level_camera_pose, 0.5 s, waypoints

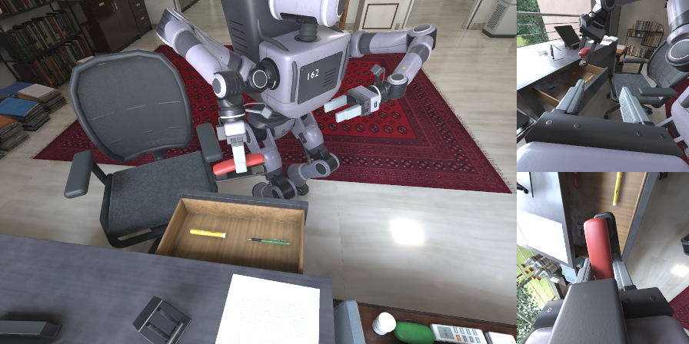R -68 467 479, 8 91 -41, -15 42 89, 36. L 214 425 659, -93 20 -29, -27 13 95, 64. Camera 735, -3 72 69, 100 4 0
R483617370508591459485542589036 L553606415407520471473513595064

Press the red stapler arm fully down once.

R505611389515591460470542586000 L539618408410501457457500590061
